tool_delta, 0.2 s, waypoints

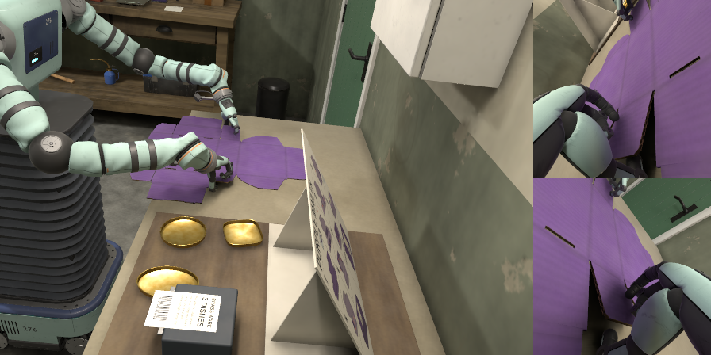R -54 651 1000, 24 97 9, 51 -21 84, 28, tips 14 12 91, 13 68 92, 5 37 62. L -50 652 1320, 23 97 -10, -48 20 86, 28, tips 13 -11 91, 13 -68 92, 5 -37 63. Base. Camera 657, 5 53 85, 99 -10 0

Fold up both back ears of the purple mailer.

R506513492500500500501t500500500i500500500m500499500 L505487492500500500499t500500500i500500500m500500500 B500500500
